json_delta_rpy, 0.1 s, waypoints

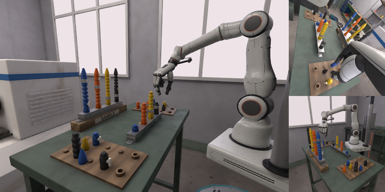R 522 114 951, 0 1 -100, 26 97 1, 20, tips 21 37 177, 22 95 178, 8 62 106, -14 57 94, -30 55 85. Base. Camera -69 804 1108, 73 -65 -20, -66 -75 1

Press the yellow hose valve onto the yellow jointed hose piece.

{"arm": {"position": {"x": 23.0, "y": -43.2, "z": -25.2}, "rotation": {"roll": -0.5, "pitch": 0.5, "yaw": 7.5}, "grip": 0.14, "thumb": {"thumb_x": 0.0, "thumb_y": 0.1, "thumb_z": 0.0}, "index": {"index_x": 0.8, "index_y": 0.9, "index_z": 0.0}, "middle": {"middle_x": -0.2, "middle_y": -0.2, "middle_z": -0.1}, "ring": {"ring_x": 0.1, "ring_y": -0.3, "ring_z": -0.4}, "little": {"little_x": 0.4, "little_y": 0.1, "little_z": 0.1}}, "base": {"forward": 0.5, "left": 0.7, "turn_left": 0.0}}
